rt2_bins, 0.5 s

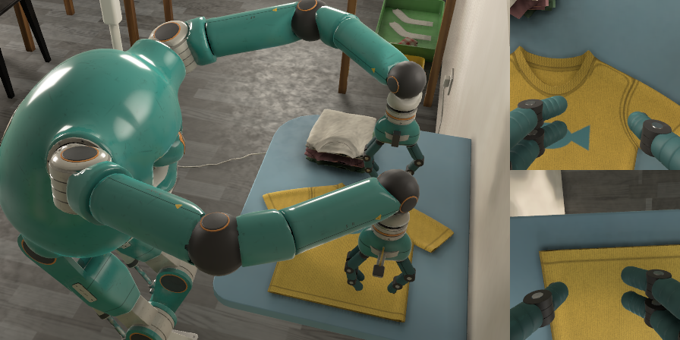R 630 -186 76, -1 0 -100, -100 0 1, 43, tips 0 -31 145, 12 29 146, -12 29 146. L 623 100 107, 1 0 -100, 100 -1 1, 50, tips 0 36 146, 12 -31 147, -12 -31 147. Base. Camera 596 -920 976, -20 72 -66, 97 26 0

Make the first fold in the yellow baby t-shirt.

0 128 128 128 128 128 128 167 128 128 128 128 128 128 128 128 128 130 127 119 128 128 128 166 128 125 127 128 126 128 128 126 128 128 128 128
